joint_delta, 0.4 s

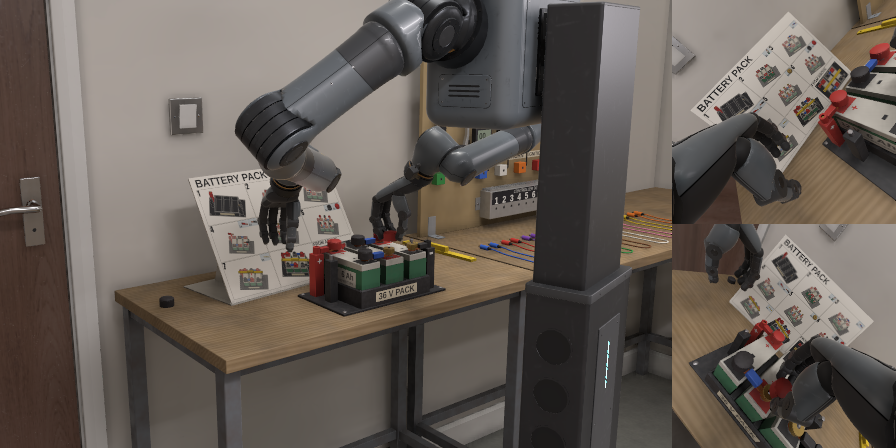R joints 14 55 -78 131 -14 -78 90, 348 -100 152, -1 -1 -100, 100 -1 -1, 25, tips 16 25 123, 25 66 124, 6 67 124, -14 61 121. L joints 26 56 -67 117 15 -47 52, 480 100 155, 2 0 -100, -87 50 -1, 45, tips 17 -16 124, 26 -77 125, 6 -78 124, -15 -77 121. Torso joints 840. Base. Camera -563 1270 538, 60 -77 -22, -79 -61 0

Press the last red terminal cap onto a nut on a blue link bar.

R507488489480494511508485t501509498i500494498m500497499r500500500 L501501501501502500500499t500500500i500500500m500499500r500500500 T499 B500500500
